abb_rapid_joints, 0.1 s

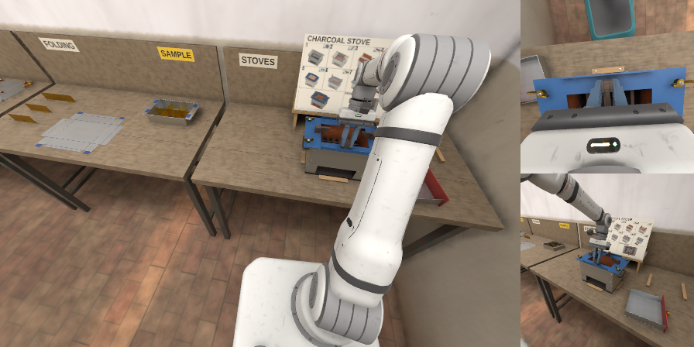R joints 11 32 88 -2 80 -5, 558 -105 181, -33 3 -94, 9 100 0, 19. Torso joints 469. Base. Camera -1 157 674, 62 6 -78, 10 -100 0
MoveAbsJ [11.1,31.6,87.8,-1.9,80.1,-5.2], vmax, fine, tool0;
g_MoveTo 18.5;
Set_torso [468.8];
Set_base [0.0,0.0,0.0];

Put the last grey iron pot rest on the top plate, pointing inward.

g_MoveTo 30.5;
Set_base [-0.2,0.0,0.0];
